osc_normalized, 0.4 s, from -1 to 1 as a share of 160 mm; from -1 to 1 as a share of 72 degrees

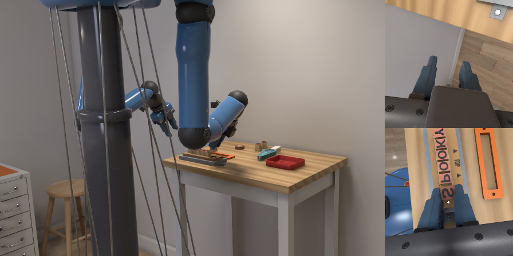R 371 -30 80, 8 58 -81, 99 2 11, 20. L 389 227 105, 53 2 -85, -85 2 -53, 37. Base. Camera -938 -1135 475, 72 67 -19, 68 -74 -4

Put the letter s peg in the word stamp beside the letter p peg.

[-0.013, 0.021, -0.090, 0.024, 0.001, -0.014, 1.00, 0.000, 0.000, 0.000, 0.000, 0.000, 0.000, 0.21, 0.000, 0.000, 0.000]
